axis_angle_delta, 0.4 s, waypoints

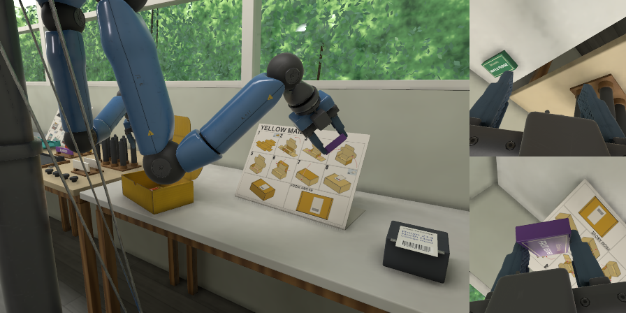R 482 -457 280, 70 -13 -70, -57 50 -65, 51. L 402 432 154, 34 14 -93, -77 60 -19, 83. Base. Camera -176 -836 405, 65 73 -23, 75 -67 1

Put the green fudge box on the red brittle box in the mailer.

right position: 0.1 0.0 0.0; gripper: 4.3
left position: 4.0 0.3 -1.5; rotation: -0.37 -0.06 0.93 26.7
base: 0.0 0.0 0.0
